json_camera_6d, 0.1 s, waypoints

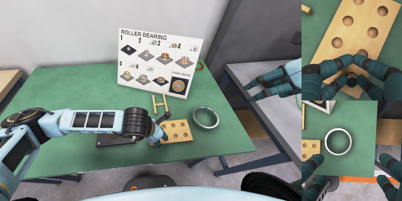R 332 -28 344, -5 32 95, 99 -13 9, 78, tips 19 -48 131, 19 47 131, -19 47 131, -19 -47 131. L 35 143 515, 35 38 86, 52 68 -51, 0, tips 18 8 128, 19 -5 127, -19 -14 131, -19 15 130. Base. Camera 539, 0 -60 -80
{"right": {"position": [0.332, -0.028, 0.344], "rotation": [-0.148, -0.938, 0.313, 0.988, -0.125, 0.092], "gripper": 0.078, "thumb": [0.019, -0.048, 0.131], "index": [0.019, 0.047, 0.131], "middle": [-0.019, 0.047, 0.131], "ring": [-0.019, -0.047, 0.131]}, "left": {"position": [0.035, 0.143, 0.515], "rotation": [0.783, -0.621, -0.038, 0.517, 0.683, -0.515], "gripper": 0.000, "thumb": [0.018, 0.008, 0.128], "index": [0.019, -0.005, 0.127], "middle": [-0.019, -0.014, 0.131], "ring": [-0.019, 0.015, 0.130]}, "base": [0.000, 0.000, 0.000]}

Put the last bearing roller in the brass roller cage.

{"right": {"position": [0.331, -0.028, 0.343], "rotation": [-0.151, -0.937, 0.315, 0.987, -0.126, 0.098], "gripper": 0.104, "thumb": [0.019, -0.062, 0.131], "index": [0.019, 0.063, 0.131], "middle": [-0.019, 0.063, 0.131], "ring": [-0.019, -0.063, 0.131]}, "left": {"position": [0.035, 0.144, 0.515], "rotation": [0.783, -0.621, -0.045, 0.517, 0.688, -0.509], "gripper": 0.007, "thumb": [0.018, 0.012, 0.130], "index": [0.019, -0.012, 0.130], "middle": [-0.019, -0.011, 0.130], "ring": [-0.019, 0.011, 0.129]}, "base": [0.000, 0.000, 0.000]}
